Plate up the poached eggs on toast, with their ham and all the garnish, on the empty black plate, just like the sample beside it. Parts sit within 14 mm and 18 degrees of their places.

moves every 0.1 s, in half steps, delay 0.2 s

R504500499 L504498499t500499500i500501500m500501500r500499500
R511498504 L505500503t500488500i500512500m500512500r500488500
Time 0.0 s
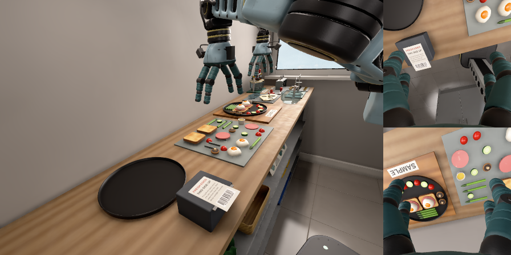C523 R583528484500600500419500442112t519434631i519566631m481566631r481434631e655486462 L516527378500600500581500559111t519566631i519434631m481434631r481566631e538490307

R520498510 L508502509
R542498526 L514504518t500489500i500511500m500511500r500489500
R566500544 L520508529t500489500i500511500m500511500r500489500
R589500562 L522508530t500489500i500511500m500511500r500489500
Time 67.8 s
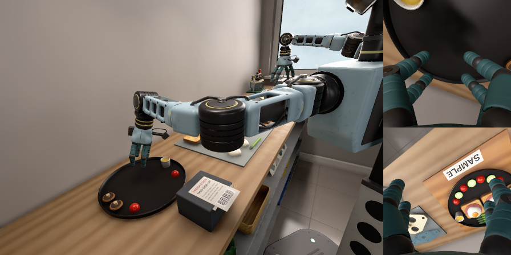C523 R631548524500600500406500465112t519434631i519566631m481566631r481434631e687506474 L446584394473596500501500400044t519530631i519470631m481470631r481530631e509532335

L589500613500520490500
L589500613500520492500
L589498613500520492500
L589498611500520492500
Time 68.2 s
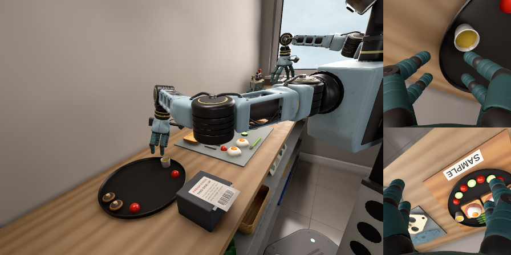C523 R631548524500600500406500465112t519434631i519566631m481566631r481434631e687506474 L461585413478598502489499401044t519530631i519470631m481470631r481530631e505532344

L589498611500520492500
L589498611500520492500
Re496500501 L587498611500520492500e486494596
L587498609498520492500
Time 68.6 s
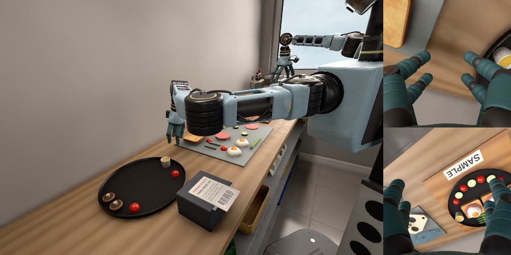C523 R631548524500600500406500465112t519434631i519566631m481566631r481434631e687506474 L476585432483598503478499402044t519530631i519470631m481470631r481530631e501532357

L587496609498520492500
L587498609498520492500
L589498611498518492500
L589498611498518492500
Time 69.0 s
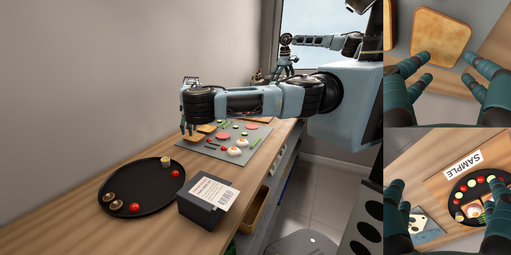C523 R631548524500600500406500465112t519434631i519566631m481566631r481434631e687506474 L491585451488599504467499406044t519530631i519470631m481470631r481530631e501531375

L589498611498520492500
L587498611498520492500
L587498611499520494500
Re496502501 L587500609499518494500e563496616
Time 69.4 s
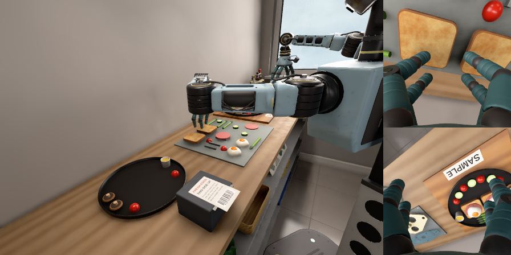C523 R631548524500600500406500465112t519434631i519566631m481566631r481434631e687506474 L506585470493600502456499410044t519530631i519470631m481470631r481530631e505532395

L584502606499518494500
L579506601499518494500
L573510594499518494500
L562512578499514496500
